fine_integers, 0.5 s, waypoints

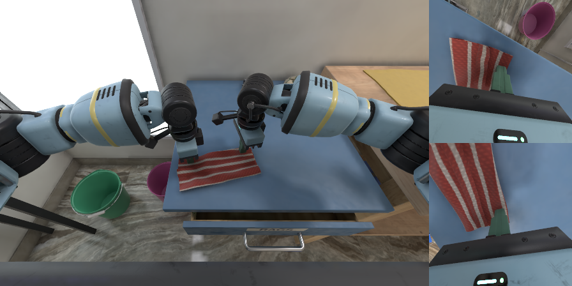R 524 -91 136, 0 0 -100, 97 23 0, 0. L 484 75 137, 0 0 -100, 97 24 -1, 0. Base. Head 0 52. Camera 206 0 571, 62 0 -79, 0 -100 0
52408,-9148,13581,-19526,-24594,-69,0,48441,7522,13663,-19426,-24684,101,0,0,0,0,0,9062

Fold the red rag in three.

47555,-10764,13382,-21142,-23269,-2,0,45712,6182,13461,-21062,-23301,108,0,-7,-5,0,0,9055
